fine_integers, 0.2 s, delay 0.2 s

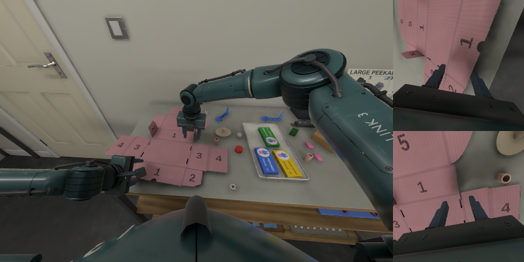R 531 21 63, 7 2 -100, -15 -99 -3, 49. L 369 218 43, 59 -11 -80, -79 10 -60, 60. Base. Head 0 43. Camera 112 0 484, 73 0 -68, 0 -100 0
53059,2057,6283,-31073,2320,-1042,4925,36898,21810,4286,-17416,20029,-6945,6028,0,0,0,-7,7514

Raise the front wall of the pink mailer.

49828,6384,3151,-31355,2343,-25,7605,36908,21825,4283,-17420,20028,-6950,6024,-12,-14,0,15,7510
